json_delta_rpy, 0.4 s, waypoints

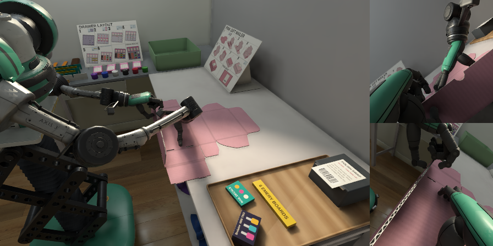R 500 -24 777, -13 3 -99, 1 100 3, 96, tips 16 -37 105, 21 129 107, 2 133 106, -13 131 104, -31 125 84. L 447 64 839, 60 -11 -79, -78 13 -61, 16, tips 17 -24 107, 17 -68 107, 6 -44 74, -10 -40 67, -21 -39 59. Base. Camera 364 -720 1346, 20 78 -59, 96 -27 -3

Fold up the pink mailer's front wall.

{"right": {"position": {"x": -4.4, "y": -2.4, "z": -13.1}, "rotation": {"roll": -0.2, "pitch": 4.1, "yaw": 0.3}, "thumb": {"thumb_x": -3.2, "thumb_y": 4.1, "thumb_z": 4.6}, "index": {"index_x": 0.0, "index_y": 0.1, "index_z": 0.7}, "middle": {"middle_x": 3.7, "middle_y": -8.4, "middle_z": 6.2}, "ring": {"ring_x": 0.1, "ring_y": -0.3, "ring_z": -0.2}, "little": {"little_x": 0.1, "little_y": 0.1, "little_z": -0.1}}, "left": {"position": {"x": 36.6, "y": -0.3, "z": -20.7}, "rotation": {"roll": 1.6, "pitch": 8.9, "yaw": 0.1}, "grip": 0.11, "thumb": {"thumb_x": 0.1, "thumb_y": -5.8, "thumb_z": -2.2}, "index": {"index_x": -0.4, "index_y": 0.0, "index_z": -0.2}, "middle": {"middle_x": -0.1, "middle_y": -0.1, "middle_z": -0.5}, "ring": {"ring_x": -0.5, "ring_y": -0.1, "ring_z": -0.4}, "little": {"little_x": -0.1, "little_y": 0.0, "little_z": 0.3}}, "base": {"forward": 0.7, "left": 0.0, "turn_left": 0.0}}
